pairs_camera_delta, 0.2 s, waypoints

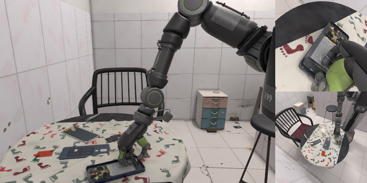R -7 224 617, 22 95 23, -91 28 -29, 10, tips 18 33 98, 21 68 97, 6 50 70, -12 46 63, -26 44 57. Camera 383, -1 -97 -26

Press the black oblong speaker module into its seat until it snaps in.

position x=+1 y=-3 z=-1 thumb thumb_x=+0 thumb_y=+0 thumb_z=+0 index index_x=+0 index_y=+0 index_z=+0 middle middle_x=+0 middle_y=+0 middle_z=+0 ring ring_x=+0 ring_y=+0 ring_z=+0 little little_x=+0 little_y=+0 little_z=+0
